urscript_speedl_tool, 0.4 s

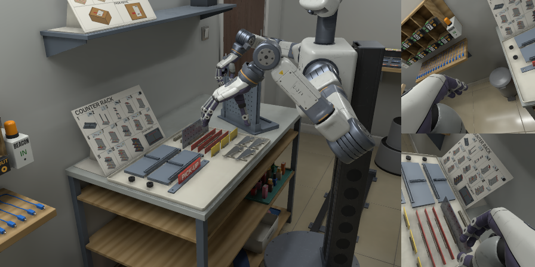R 112 510 1749, 7 99 -10, -99 5 -14, 14, tips 15 32 124, 24 61 126, 7 62 125, -10 40 66, -21 39 59. L 67 408 1016, 0 100 0, 98 0 -17, 96, tips 15 12 123, 21 -106 124, 4 -106 125, -13 -107 122, -28 -104 102. Base. Camera 791, -1 40 92, 100 2 0

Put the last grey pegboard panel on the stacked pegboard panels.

speedl(in_tool([0.008, 0.026, 0.020, 0.03, 0.05, 0.09]), a=5) # right
rq_move(216) # right
set_thumb([0.000, 0.000, 0.000]) # right
set_index([0.000, 0.000, 0.000]) # right
set_middle([0.000, 0.000, 0.000]) # right
set_ring([0.000, 0.000, 0.000]) # right
set_little([0.000, 0.000, 0.000]) # right
speedl(in_tool([0.000, 0.000, 0.000, 0.00, 0.00, 0.00]), a=5) # left
rq_move(0) # left
set_thumb([0.000, 0.000, 0.000]) # left
set_index([0.000, 0.000, 0.000]) # left
set_middle([0.000, 0.000, 0.000]) # left
set_ring([0.000, 0.000, 0.000]) # left
set_little([0.000, 0.000, 0.000]) # left
set_base([0.000, 0.000, 0.000])
